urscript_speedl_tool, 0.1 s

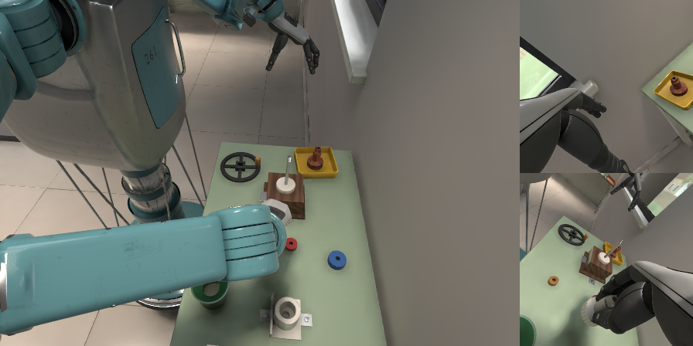R 21 467 255, 0 100 1, 44 -1 90, 12, tips 14 34 124, 24 61 126, 6 61 125. L 92 402 750, 0 100 0, -100 0 7, 96, tips 15 12 123, 21 -106 124, 4 -106 125. Base. Camera 1387, 2 74 67, 100 -2 0

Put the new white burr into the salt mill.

speedl(in_tool([0.016, 0.101, -0.205, 0.00, 0.02, 0.18]), a=5) # right
rq_move(255) # right
set_thumb([0.000, 0.000, 0.000]) # right
set_index([0.000, 0.000, 0.000]) # right
set_middle([0.000, 0.000, 0.000]) # right
speedl(in_tool([0.000, 0.000, 0.000, 0.00, 0.00, 0.00]), a=5) # left
rq_move(0) # left
set_thumb([0.000, 0.000, 0.000]) # left
set_index([0.000, 0.000, 0.000]) # left
set_middle([0.000, 0.000, 0.000]) # left
set_base([0.000, 0.000, 0.00])
